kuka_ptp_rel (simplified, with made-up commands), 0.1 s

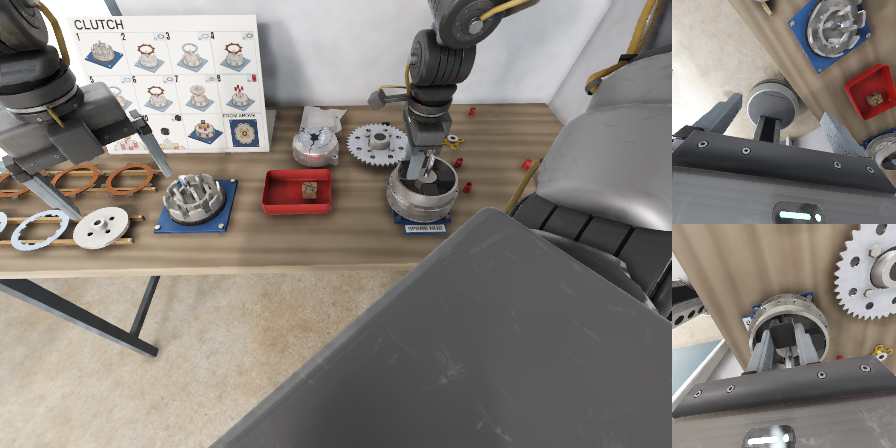R joints -21 124 9 133 -58 14 95, 349 -452 960, 0 0 -100, 78 -63 0, 29. L joints 142 -10 -138 90 -29 50 -163, 509 -6 1076, 0 0 -100, 0 -100 0, 110. Torso joints 681. Base. Camera 107 -48 1368, 45 -39 -80, -65 -76 0

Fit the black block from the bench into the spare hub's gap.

R: PTP_REL {A1 -0.41, A2 -0.07, A3 0.02, A4 -0.14, A5 0.14, A6 -0.27, A7 -0.10}
R: GRIP(0.0)
L: PTP_REL {A1 -0.05, A2 -0.04, A3 -0.04, A4 -0.10, A5 0.00, A6 0.05, A7 -0.03}
